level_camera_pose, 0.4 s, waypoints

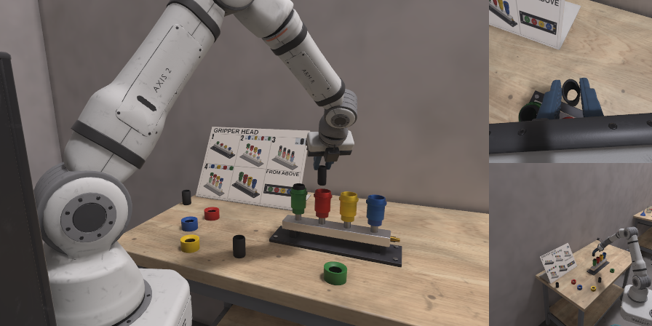R 214 220 895, 0 74 67, 100 -2 3, 23. Camera 432, 0 23 97, 100 2 0
R554555474500574567600498503023

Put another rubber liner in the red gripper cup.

R551552460495575566600499508021
